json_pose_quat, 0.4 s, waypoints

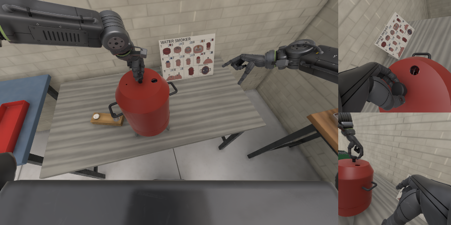R 545 -258 422, -17 55 -82, 80 57 21, 59, tips 13 -9 104, 13 88 104, 5 36 62, -8 34 55, -18 32 50. L 521 122 432, -24 5 -97, -95 20 25, 24, tips 13 -21 105, 20 -59 106, 4 -56 105, -8 -34 48, -18 -34 44. Base. Head 0 59. Camera 123 0 817, 51 0 -86, 0 -100 0
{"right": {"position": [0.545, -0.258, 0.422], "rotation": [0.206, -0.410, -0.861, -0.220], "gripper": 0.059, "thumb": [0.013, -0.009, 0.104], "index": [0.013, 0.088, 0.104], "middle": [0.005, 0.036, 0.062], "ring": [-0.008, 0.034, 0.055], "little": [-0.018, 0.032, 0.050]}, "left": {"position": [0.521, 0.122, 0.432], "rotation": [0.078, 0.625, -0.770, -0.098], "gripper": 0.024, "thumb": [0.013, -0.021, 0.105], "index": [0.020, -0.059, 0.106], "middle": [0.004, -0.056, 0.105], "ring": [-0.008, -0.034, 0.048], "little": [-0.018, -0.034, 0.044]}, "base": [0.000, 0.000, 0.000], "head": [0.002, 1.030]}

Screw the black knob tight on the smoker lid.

{"right": {"position": [0.544, -0.258, 0.422], "index": [0.012, 0.088, 0.105], "little": [-0.017, 0.032, 0.050]}, "left": {"position": [0.521, 0.121, 0.432], "rotation": [0.028, 0.220, -0.968, -0.120], "gripper": 0.009, "thumb": [0.015, -0.043, 0.097], "index": [0.018, -0.046, 0.102], "middle": [0.005, -0.048, 0.102], "ring": [-0.008, -0.035, 0.047], "little": [-0.018, -0.035, 0.043]}, "head": [-0.001, 1.031]}
